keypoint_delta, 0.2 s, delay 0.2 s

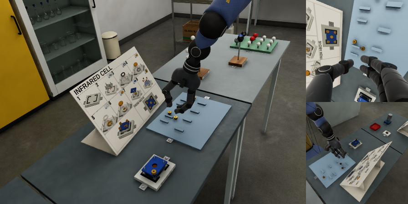R 31 588 814, -36 93 7, 84 36 -40, 17, tips 0 -21 177, 15 19 178, -15 19 178. Camera 684, -6 57 82, 100 10 0

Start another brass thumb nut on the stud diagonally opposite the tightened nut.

R460528521574530470594505496t500500500i500500500m500500500
